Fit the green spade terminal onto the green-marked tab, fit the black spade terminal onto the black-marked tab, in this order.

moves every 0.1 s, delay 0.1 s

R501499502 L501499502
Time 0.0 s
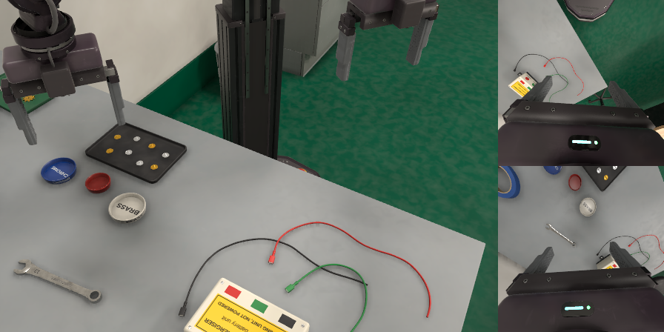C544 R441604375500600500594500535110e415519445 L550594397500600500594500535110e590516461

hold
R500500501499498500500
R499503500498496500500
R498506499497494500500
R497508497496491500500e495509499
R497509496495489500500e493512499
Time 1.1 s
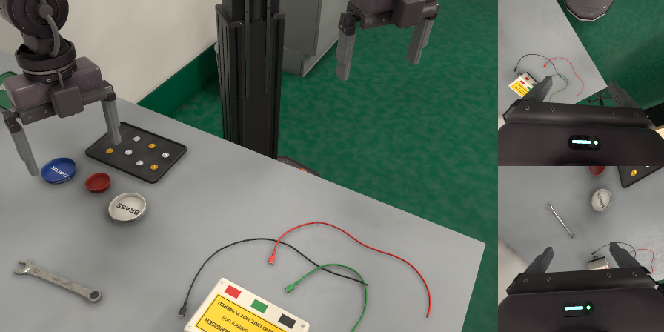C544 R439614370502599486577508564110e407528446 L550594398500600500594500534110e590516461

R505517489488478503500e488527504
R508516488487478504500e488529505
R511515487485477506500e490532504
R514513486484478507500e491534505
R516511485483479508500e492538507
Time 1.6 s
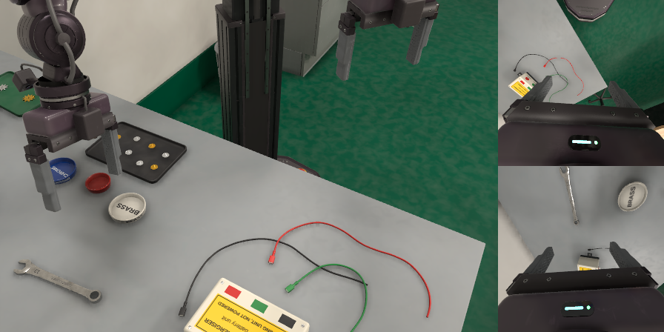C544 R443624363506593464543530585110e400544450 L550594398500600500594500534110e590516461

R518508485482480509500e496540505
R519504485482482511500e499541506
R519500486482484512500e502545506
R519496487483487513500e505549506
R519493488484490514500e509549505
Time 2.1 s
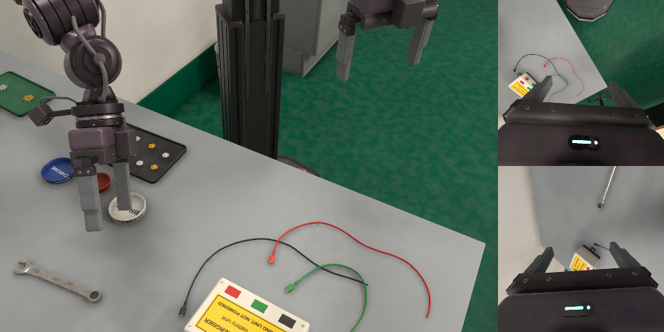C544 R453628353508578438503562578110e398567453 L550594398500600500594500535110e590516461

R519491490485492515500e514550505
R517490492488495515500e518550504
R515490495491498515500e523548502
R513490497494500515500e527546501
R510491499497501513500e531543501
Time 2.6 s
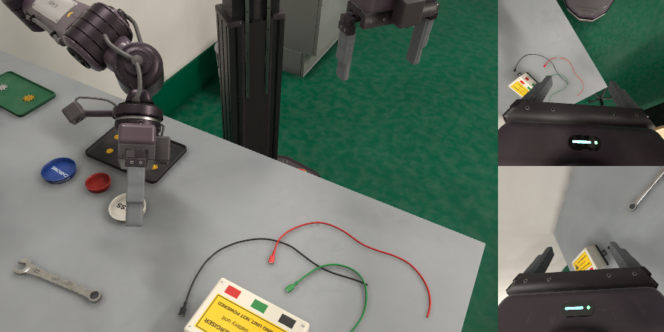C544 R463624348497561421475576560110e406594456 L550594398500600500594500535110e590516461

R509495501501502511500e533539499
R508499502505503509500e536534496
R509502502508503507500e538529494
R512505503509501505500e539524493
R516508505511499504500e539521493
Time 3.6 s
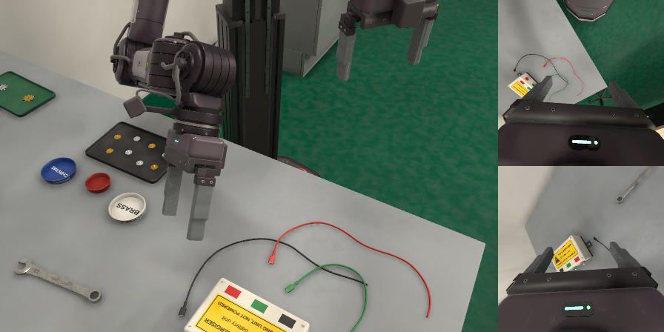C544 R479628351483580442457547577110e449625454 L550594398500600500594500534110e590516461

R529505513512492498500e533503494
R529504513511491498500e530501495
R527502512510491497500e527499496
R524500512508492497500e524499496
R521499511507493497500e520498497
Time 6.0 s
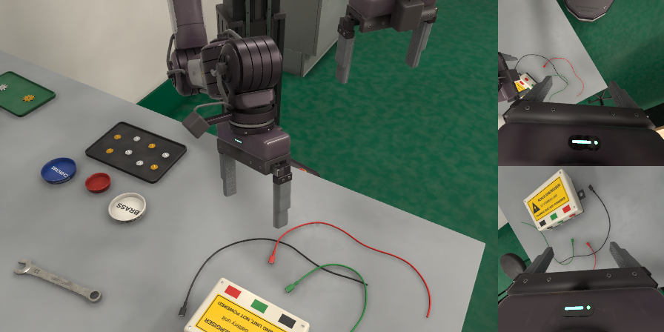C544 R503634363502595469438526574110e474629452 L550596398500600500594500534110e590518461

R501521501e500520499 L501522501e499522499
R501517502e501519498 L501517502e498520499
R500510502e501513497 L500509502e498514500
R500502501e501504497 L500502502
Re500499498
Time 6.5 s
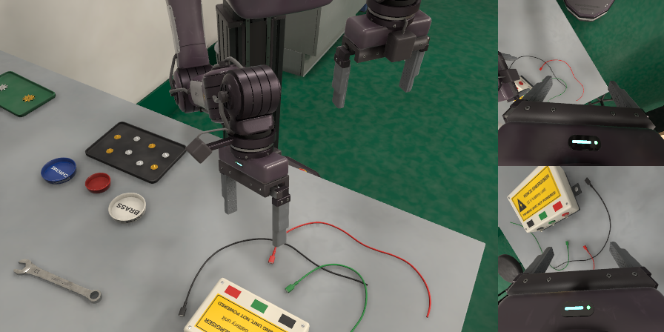C544 R503644363502595469438526574110e474639452 L550606397500600500594500535110e590528461

hold
hold
hold
R507502497502500500460
R515505493504500501460
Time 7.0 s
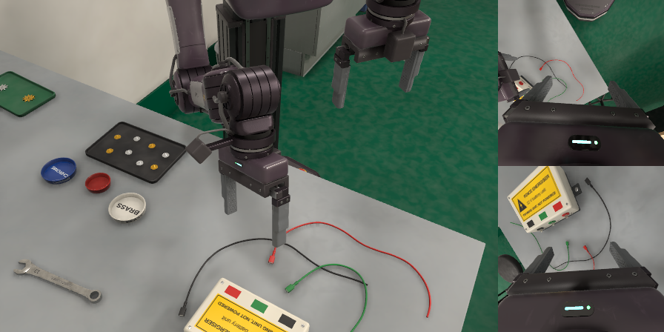C544 R503644363502595469438526574110e474639452 L550606398500600500594500535110e589528461

R522507488507500502460
R526510485509500503500
R528514485511500504500
R525517487511500504460
R518519492509500503460
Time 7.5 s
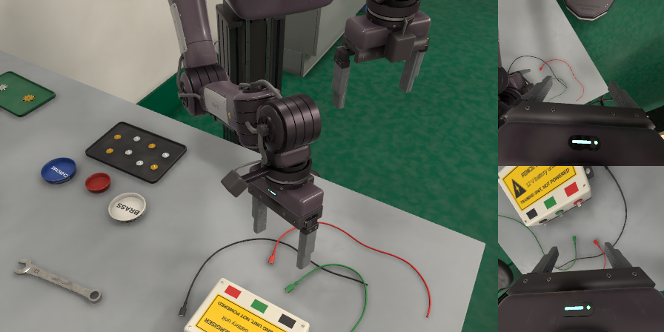C544 R515650356497599484438511577083e481631440 L550606397500600500594500535110e589528461

R512521496506500502460
R507520498503500500466
R503517500501500500500
R501513501
R500509501
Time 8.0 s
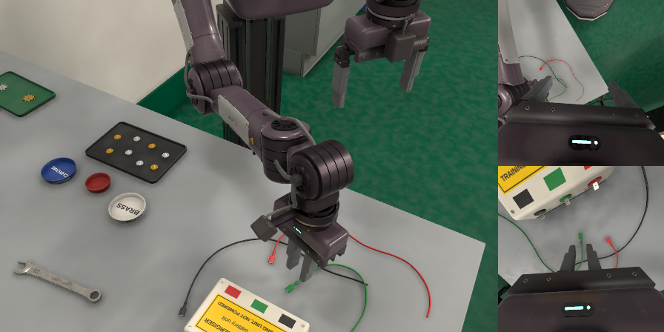C544 R521661353493600495437500578020e485626435 L550606398500600500594500534110e590528461

hold
hold
hold
R498506500
R496512499500499500500
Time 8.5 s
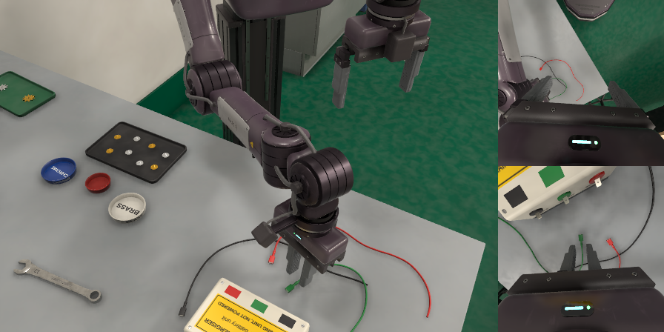C544 R521663352493600494437500578020e485626435 L550606398500600500594500535110e590528461

R497512500
R499509501
R500505501
R501502501
hold
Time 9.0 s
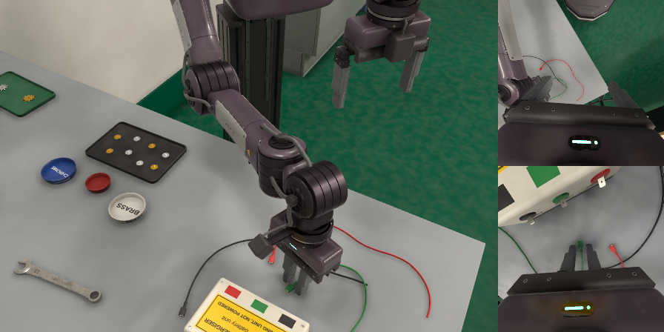C544 R520669352493600495437500577020e484627436 L550606398500600500594500535110e590528461

R500502502
hold
hold
R500502501500500500480
hold
hold
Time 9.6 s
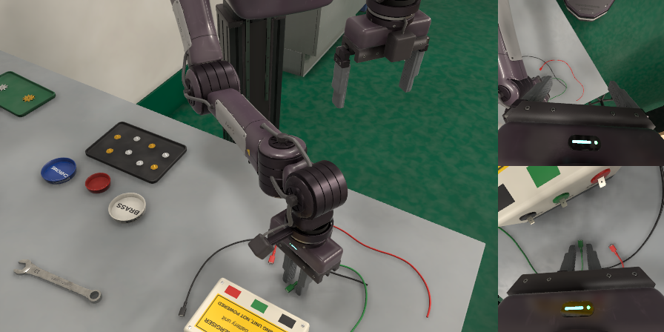C544 R520669352493600494437500577020e484627435 L550606398500600500594500535110e590528461

hold
hold
R501502501
hold
hold
hold
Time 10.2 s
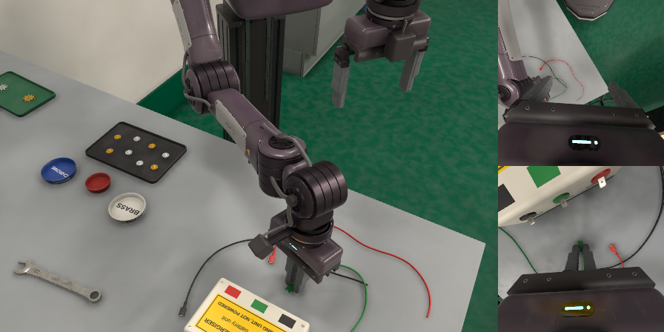C544 R520669352493600495437500577008e484627435 L550606398500600500594500534110e589528461

R500502502
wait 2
R500493502500498500500
R500484502500496500500
R500477500500492500500
R499475500500489500500
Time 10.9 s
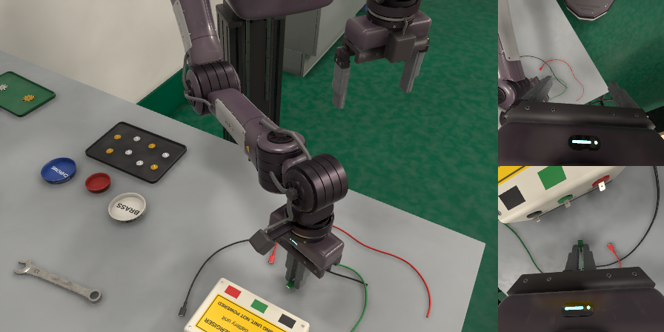C544 R520664352494600494433500574008e484627436 L550606397500600500594500535110e590528461

R495479498499487500500
R490485494500487500500
R487494491500489500500
R486501490500490500500
R487503490500493500500
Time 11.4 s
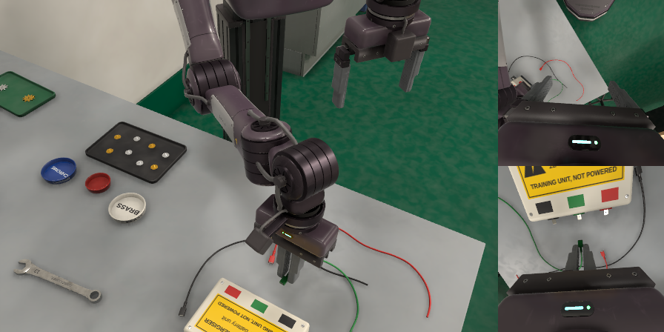C544 R516657348496600493418501557008e485625433 L550606398500600500594500534110e590528461

R489501490499496500500
R492500492499498500500
R495500495
R498499498
hold
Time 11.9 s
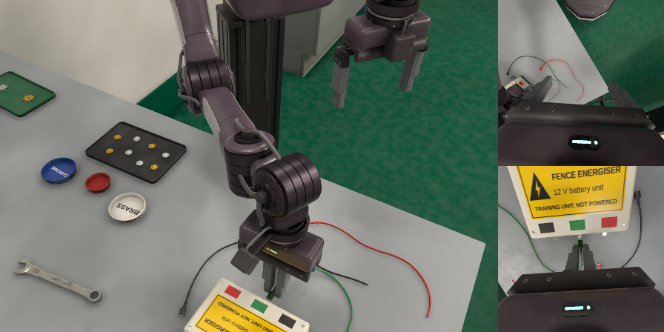C544 R511658343496600492415501552008e483622430 L550606398500600500594500534110e590528461

hold
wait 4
R501499501500499500500
hold
hold
hold
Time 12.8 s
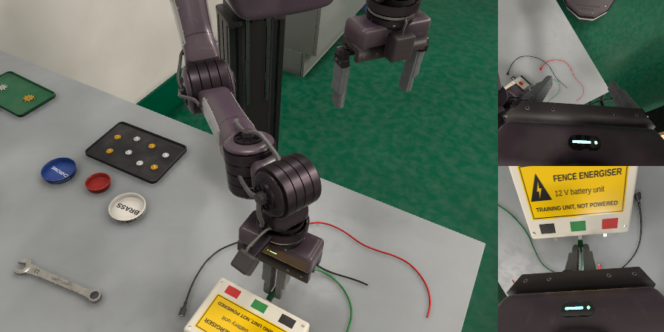C544 R511658343496600492414501551008e483622430 L550606398500600500594500535110e590528461

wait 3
R499498500
R498497499
R498497499
R499498499
R498499498
R498499497
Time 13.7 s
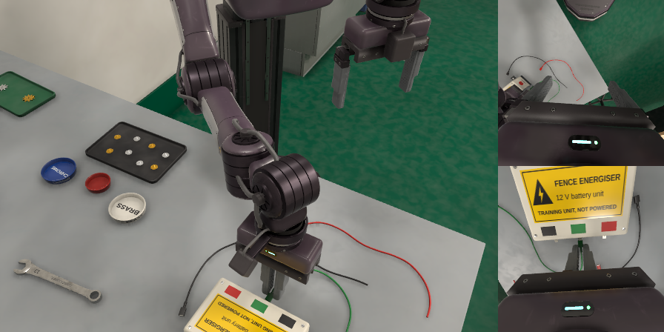C544 R510657342496600492414501551008e482621429 L550606398500600500594500534110e590528461

R498499498
hold
hold
R496499495 L500500501
R495499493
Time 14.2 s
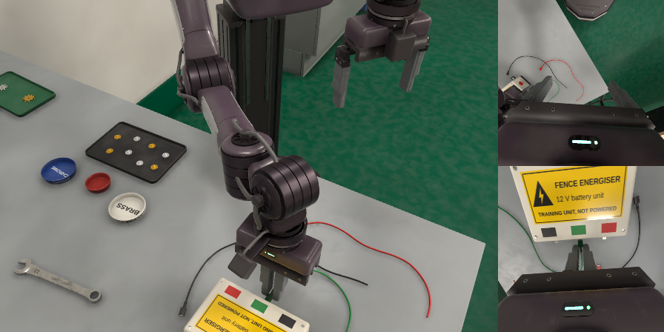C544 R510657342496600493414500551008e483621429 L550606398500600500594500535110e590528461

R493499490
R492499488
R491499486
R491499487
R491499486
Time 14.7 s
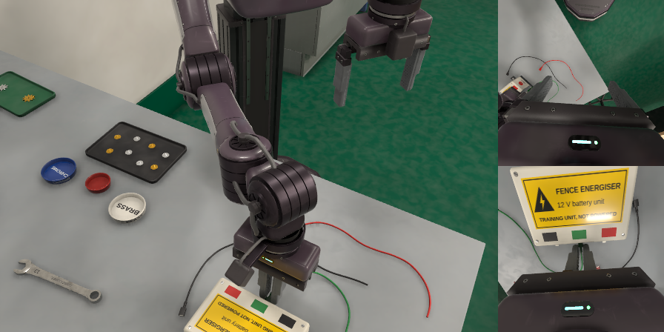C544 R509657340496600496414499551008e483618426 L550606399500600500594500534110e589528461

hold
R490499486
hold
R491499487
R494499492
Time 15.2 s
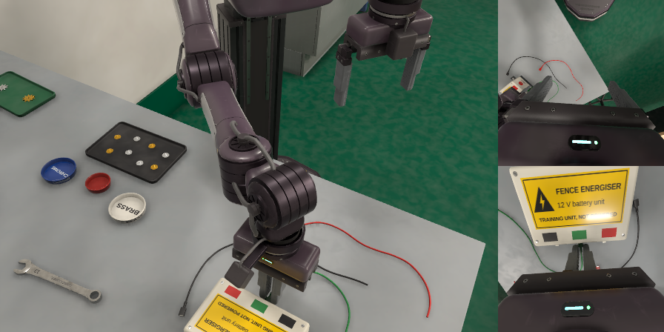C544 R509657340497600497414499551008e483617425 L551606399500600500594500534110e589529461

R497499497
R500499501
R501499504
R501499504 L500498503
R501499505
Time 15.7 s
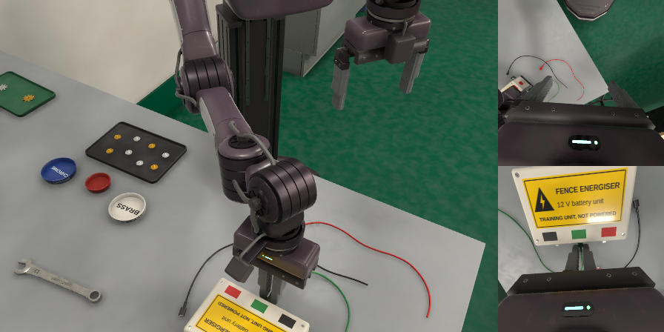C544 R509658340496600492414501552008e482620428 L550607397500600500594500534110e589528461

R502499505 L501499504
hold
R502499505501500500512
R501499503
R500499502
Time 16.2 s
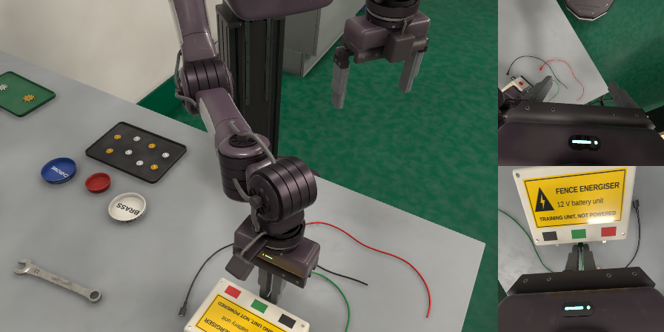C544 R509658340496600491414501552008e482621429 L550606397500600500594500535110e590528461

hold
R500499501
L500500501
hold
R500499502
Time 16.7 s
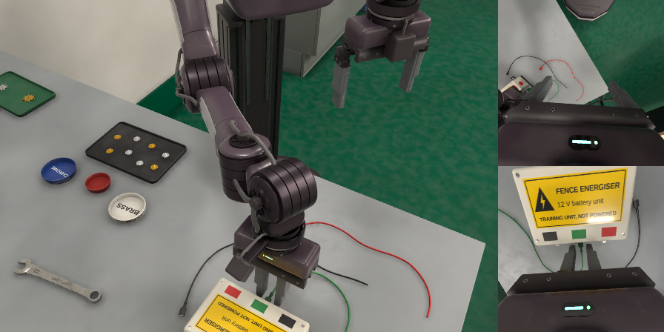C544 R509658340496600492414501552020e482620428 L550606398500600500594500535110e590528461

hold
hold
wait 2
R501491502
R499482504
R490478505500498500500
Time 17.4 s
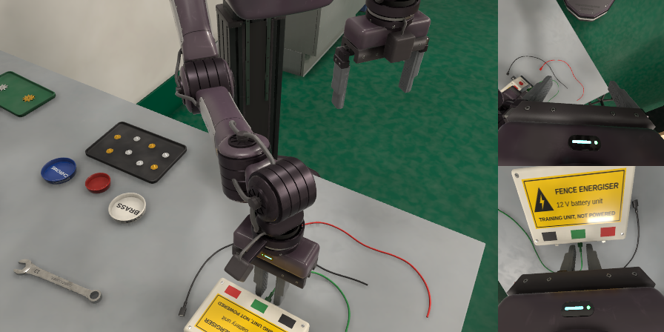C544 R509656340496600492414501552020e482620428 L550606397500600500594500534110e590528461

R479480506500495500500
R467487506500492500500
R458495505500489500500
R454500504500488501500
R456501504500488501500e485506502
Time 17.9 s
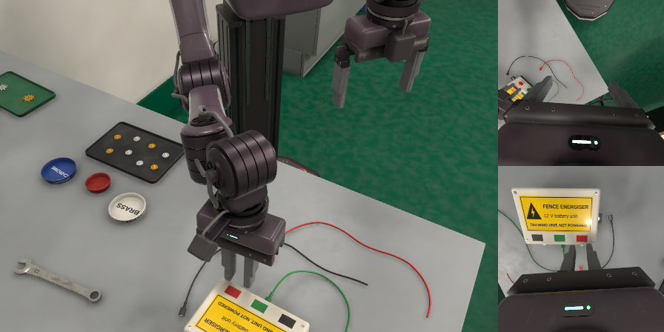C544 R495648342498600492409501541020e480623430 L550606398500600500594500534110e590528461

R463505504500489500500e486505503
R470511504500491500500
R482518503500493501500
R493522502500495501500
R498521501
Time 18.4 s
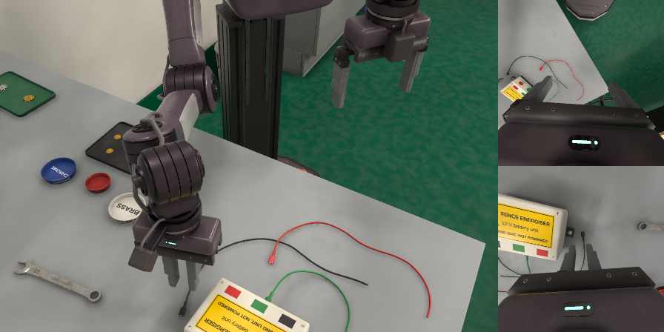C544 R476654343499600491403501523020e474626432 L550606398500600500594500534110e590528461

R500517501500499500500
R501511502
R501507502
R500503502
hold
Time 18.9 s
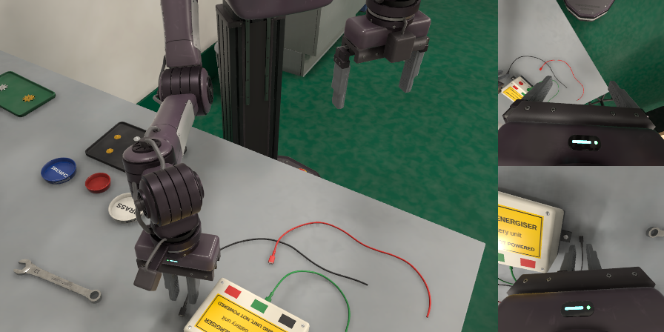C544 R476663343499600492402500520020e471628434 L550606398500600500594500535110e590528461

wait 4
R501498501
hold
hold
R501499501
hold
hold
R500504502
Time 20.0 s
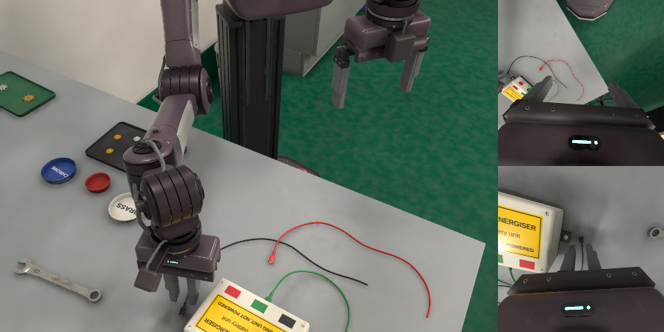C544 R476663343499600492402500520020e471628434 L550606398500600500594500534110e590528461

R500510502
R500511502
R500508501
R500505501
R501502502
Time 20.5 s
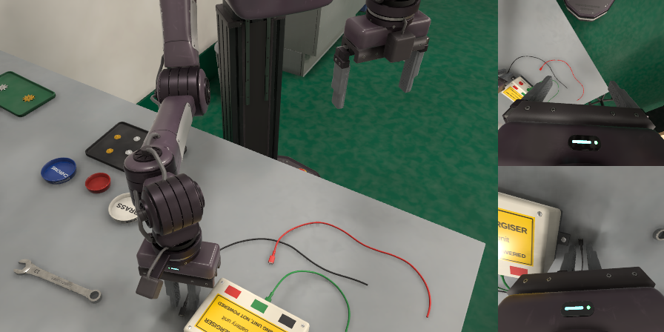C544 R476668343499600492402500520020e470629435 L550606398500600500594500534110e590528461

R501500502
hold
hold
R501499501500500501480
hold
hold
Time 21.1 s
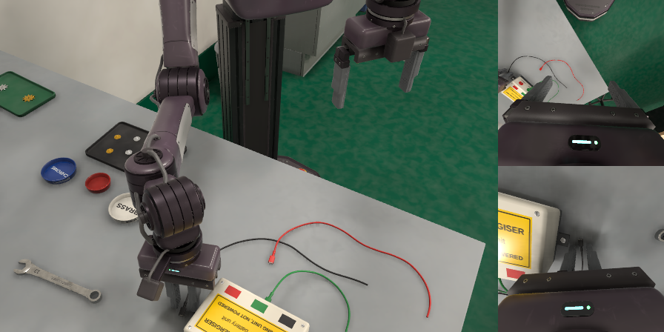C544 R476668343498600492402500520020e470629435 L550606398500600500594500534110e590528461

hold
hold
R500499502
hold
hold
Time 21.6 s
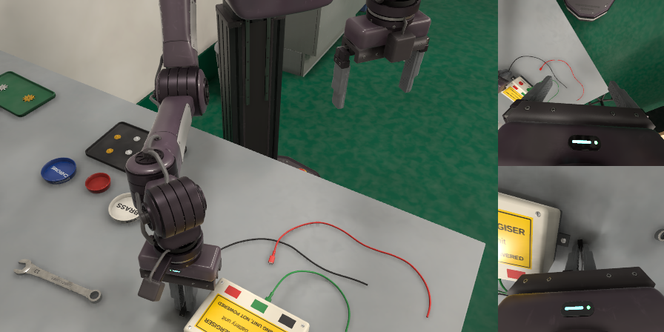C544 R476668343498600492402499520008e470629435 L550606398500600500594500535110e590528461

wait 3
R501500502
hold
hold
R504494508
R509488516500501500500
R514480523499503500500
R518475529500504500500
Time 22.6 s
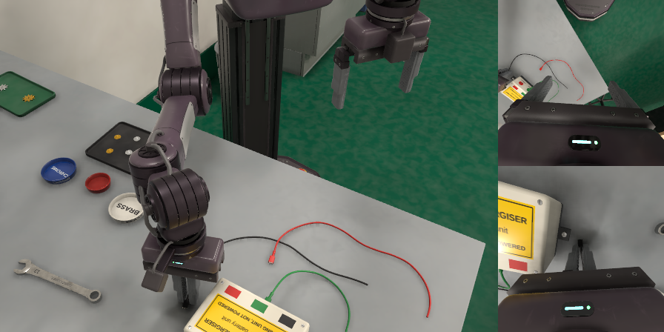C544 R477666346498600491402500521008e472631438 L550606397500600500594500535110e590528461

R523471532501506500500
R528471530501509500500
R536479513501510500500
R544487494501510500500
R547494481500510500500
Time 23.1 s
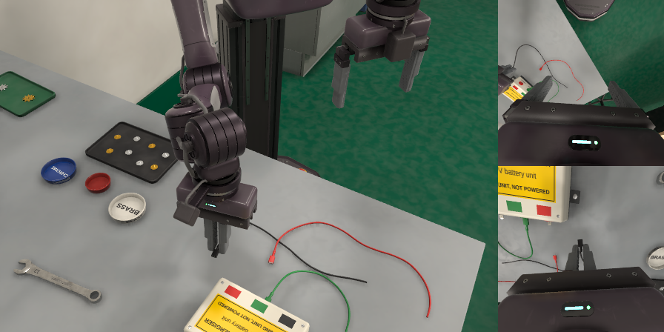C544 R491653360497600491406500534008e481634445 L550606398500600500594500535110e590528461

R546498475499510500500
R542499476499509500500
R537501479499507499500
R530506481499505499500
R522510483499503500500
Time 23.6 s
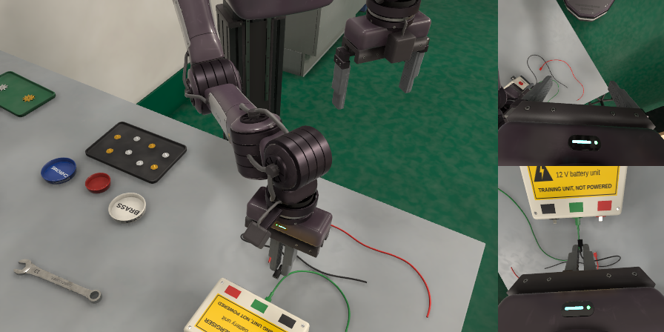C544 R515652348495600493413499550008e486623432 L550606397500600500594500534110e590528461

R512511483
R504509484
R499504489500500499500
R497500493
R498499497
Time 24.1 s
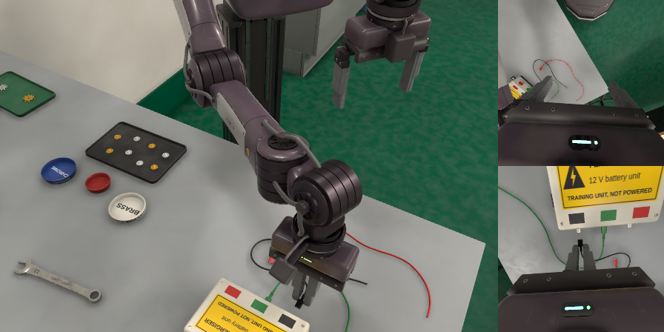C544 R521657339495600493415499552008e487614424 L550606397500600500594500534110e590528461

hold
hold
hold
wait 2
R498499500
R497499499
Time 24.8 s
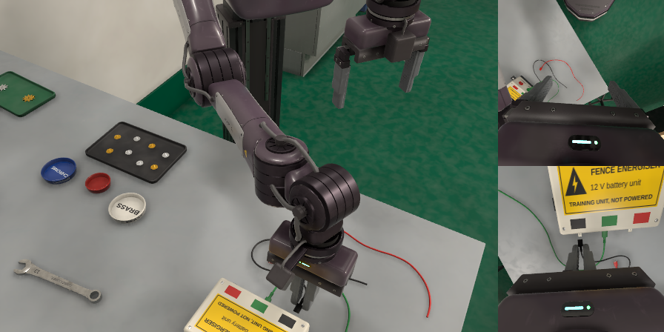C544 R521658338495600493415499552008e487613424 L550606398500600500594500535110e590528461

R498499499
R499500499
R498499498
R497499498
R498499498
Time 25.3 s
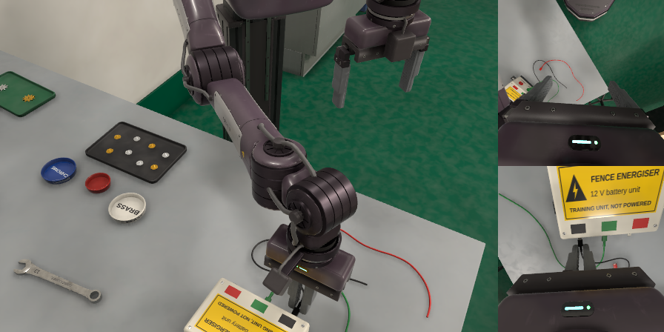C544 R520658336495600493415499552008e486611422 L550606398500600500594500535110e590528461

hold
hold
R497499496
R495499494
R494499491
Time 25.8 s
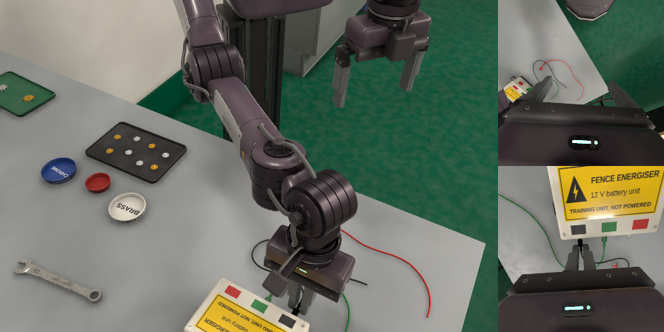C544 R520658336495600494415499552008e487610422 L550606398500600500594500534110e590528461

R492499489
R491499488
R490499487
R492499489 L498500499
hold
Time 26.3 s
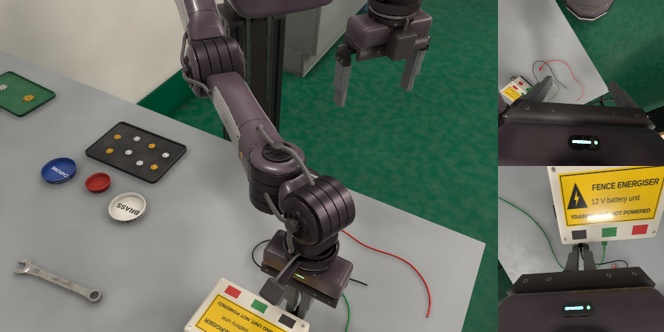C544 R519658334495600496414498552008e487606419 L550606398500600500594500534110e589529461

hold
hold
R495499494
R498499498
R500499502
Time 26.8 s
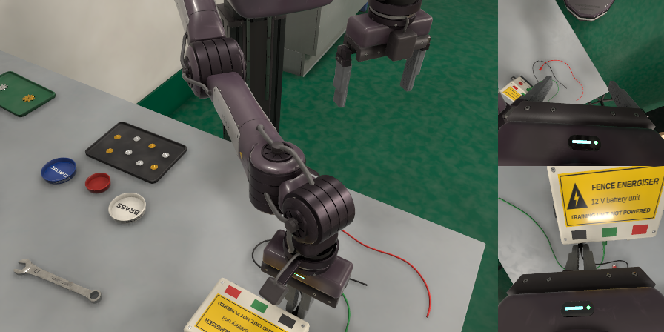C544 R519658334495600495415499552008e486606419 L550606398500600500594500534110e589529461

R501498505
R501498505 L499499502
R502498505 L500498503
L501498504
R502498506 L502499504
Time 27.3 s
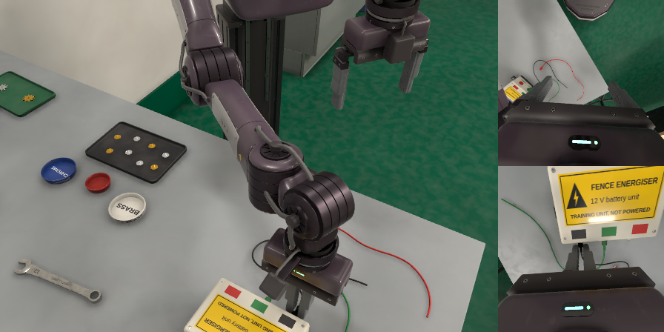C544 R519658334495600493415500552008e486611422 L549606397500600500594500534110e590528461

hold
hold
R501498504501500500512
R500498502 L500499502
hold
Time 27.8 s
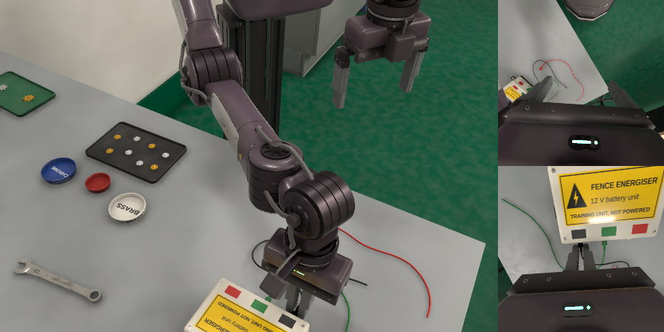C544 R519658334495600492415500552008e486611422 L550606398500600500594500535110e590528461

hold
L500500501
R500500502
hold
hold
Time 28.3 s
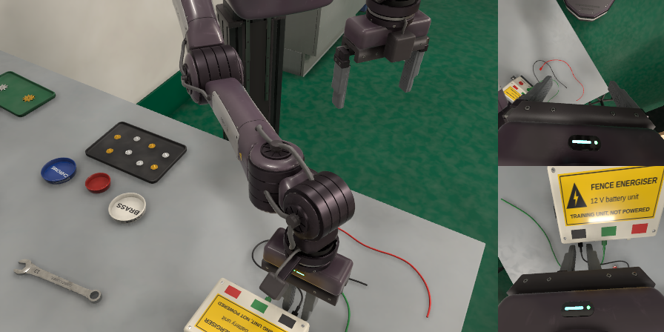C544 R519658335495600493415499552020e486610421 L550606397500600500594500535110e590528461

hold
R500499502
R500497502500500500535
R501489503
R502480504
R503471507
R505464510
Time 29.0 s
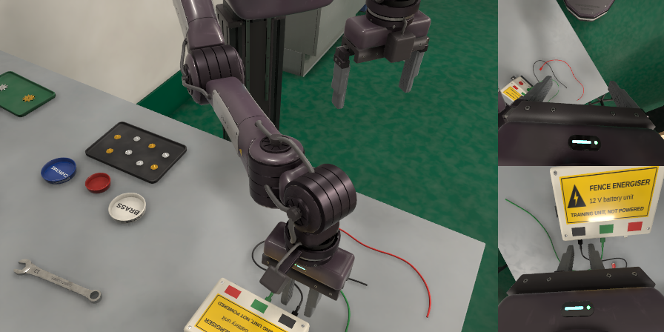C544 R519654335495600493415500552034e487610421 L550606397500600500594500534110e590528461

R508462514
R509464516
R509469516
R508473514
R507479512500500500500
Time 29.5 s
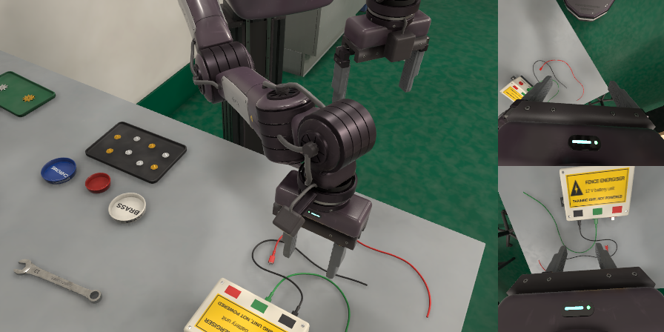C544 R523635342495600493415500552055e491610423 L550606398500600500594500535110e590528461

R505484510e500500499
R503491507e497500498
hold
R500499501
hold
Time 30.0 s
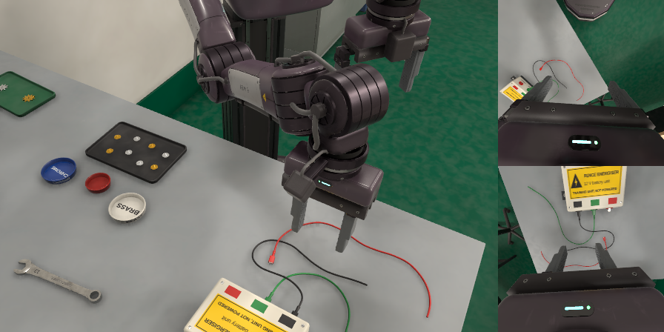C544 R525628345495600493415500552055e492611424 L550606398500600500594500535110e590528461

hold
hold
hold
hold
hold
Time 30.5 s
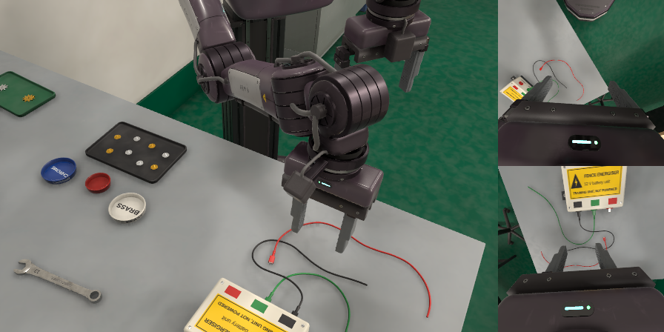C544 R525628345495600493415500552055e492610424 L550606398500600500594500534110e590528461

hold
